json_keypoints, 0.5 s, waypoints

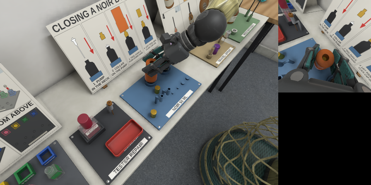R 702 220 97, 57 41 -71, 57 -82 -1, 43. Base. Camera 478 563 524, 35 -43 -83, -79 -62 -2
{"arm": {"points": [633.7, 171.1, 182.5, 684.4, 245.7, 97.2, 720.6, 194.1, 96.9]}, "base": [0.0, 0.0, 0.000]}

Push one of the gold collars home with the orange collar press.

{"arm": {"points": [639.5, 171.5, 149.1, 690.4, 241.6, 62.0, 720.7, 198.2, 60.9]}}
